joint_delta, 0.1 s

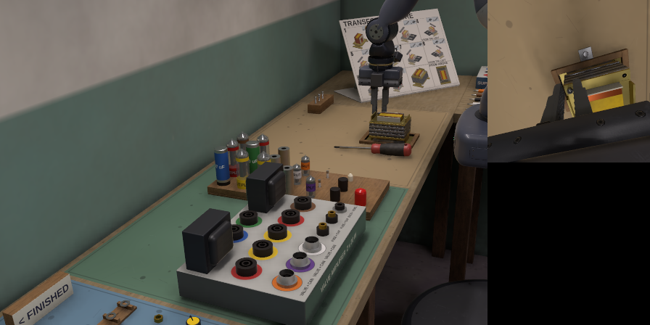R joints 9 33 112 0 34 80, 398 -55 874, 1 0 -100, -100 0 -1, 16. Torso joints 516. Base. Camera 28 1426 1329, 45 -81 -37, -89 -46 -7

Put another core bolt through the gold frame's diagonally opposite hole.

R500491500500509500507 B500500500
